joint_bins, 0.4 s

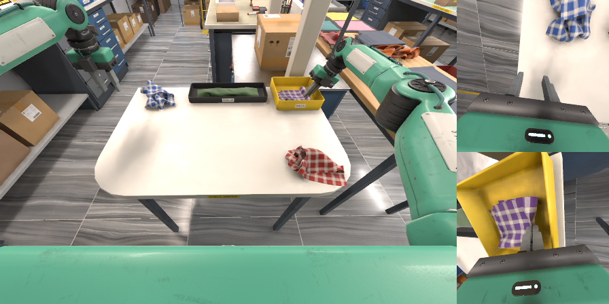R joints 89 26 -98 23 120 -82 -5, 827 -371 33, 9 38 -92, 0 -93 -38, 3. L joints 102 52 -93 77 95 -98 25, 672 414 161, 0 0 -100, 0 -100 0, 41. Torso joints 524. Base. Head 0 52. Camera 131 1 487, 61 0 -79, 0 -100 0

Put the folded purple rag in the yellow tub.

128 129 128 131 128 129 130 1 128 128 128 128 128 128 128 95 128 128 128 128 128 128
